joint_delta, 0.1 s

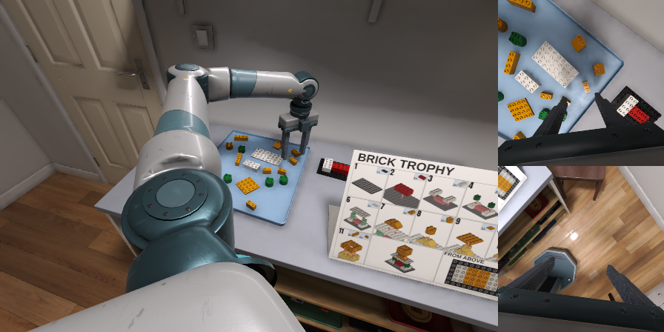R joints 108 59 -88 130 -71 97 -108, 441 -279 246, 0 0 -100, 0 -100 0, 128. L joints 89 83 -95 95 -91 84 -78, 492 629 75, 1 0 -100, 100 1 1, 68. Torso joints 658. Base. Head 68 41. Camera 86 79 591, 28 70 -66, 93 -38 0

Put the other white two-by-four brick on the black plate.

L495556506538498503367500 B500500500
